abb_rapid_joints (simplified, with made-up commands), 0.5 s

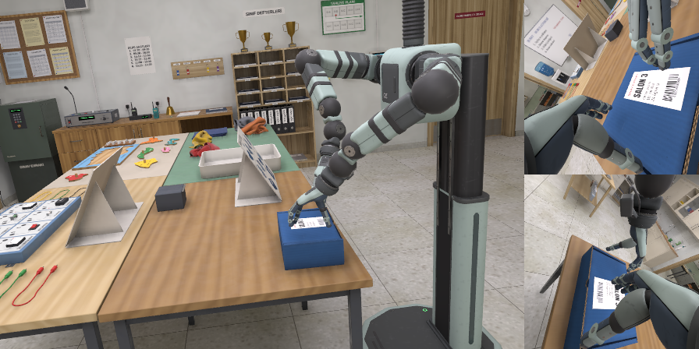R joints 104 -7 53 109 31 27 -35, 370 115 927, -3 -4 -100, 62 78 -5, 81, tips 13 -11 103, 18 89 104, 3 89 106, -11 90 102. L joints 92 66 53 115 18 21 -85, 456 250 897, 2 0 -100, -89 45 -2, 81, tips 13 10 103, 18 -88 105, 4 -92 105, -10 -90 102. Torso joints 833. Base. Camera 627 1325 1355, -4 -96 -27, -99 7 -10
T_ROB_R: MoveAbsJ [104.3,-6.5,53.1,108.9,30.6,27.3,-34.6], v10, fine, tool0;
T_ROB_R: g_MoveTo 80.6;
T_ROB_R: Set_thumb [12.7,-10.9,103.1];
T_ROB_R: Set_index [17.9,89.0,104.2];
T_ROB_R: Set_middle [3.3,89.2,105.5];
T_ROB_R: Set_ring [-10.8,89.7,101.9];
T_ROB_L: MoveAbsJ [91.9,66.4,53.0,114.8,17.8,21.4,-85.2], v10, fine, tool0;
T_ROB_L: g_MoveTo 80.6;
T_ROB_L: Set_thumb [12.8,10.4,103.3];
T_ROB_L: Set_index [17.9,-88.3,104.5];
T_ROB_L: Set_middle [3.8,-92.4,105.4];
T_ROB_L: Set_ring [-10.4,-90.0,102.0];
Set_torso [833.3];
Set_base [0.0,0.0,0.0];

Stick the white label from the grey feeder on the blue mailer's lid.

T_ROB_R: MoveAbsJ [116.3,9.0,54.8,130.7,34.9,34.3,-25.5], v300, fine, tool0;
T_ROB_R: g_MoveTo 80.3;
T_ROB_R: Set_thumb [12.8,-11.0,103.4];
T_ROB_R: Set_index [18.3,88.7,104.8];
T_ROB_R: Set_middle [3.4,89.1,105.6];
T_ROB_L: MoveAbsJ [108.4,88.9,56.6,123.1,35.5,7.5,-94.4], v300, fine, tool0;
T_ROB_L: Set_thumb [12.3,10.2,103.6];
T_ROB_L: Set_index [17.9,-89.7,104.4];
T_ROB_L: Set_middle [3.8,-89.4,105.4];
T_ROB_L: Set_ring [-10.3,-89.7,101.7];
Set_torso [832.5];
Set_base [-0.1,0.0,0.0];
